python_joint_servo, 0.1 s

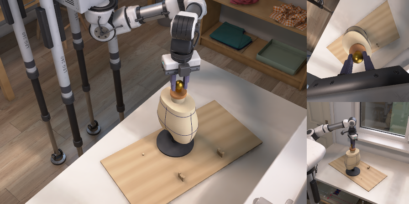R joints -39 107 69 98 69 107 152, 696 -107 308, 0 0 -100, 60 80 0, 29. Torso joints 614. Base. Camera 1187 -836 1121, -45 54 -71, 77 64 0
arm.servo_j([-0.685, 1.874, 1.208, 1.712, 1.200, 1.866, 2.650])
arm.gripper.move(0.029)
torso.move(0.614)
base.move(0.000, 0.000, 0.000)

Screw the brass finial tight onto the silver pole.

arm.gripper.move(0.045)
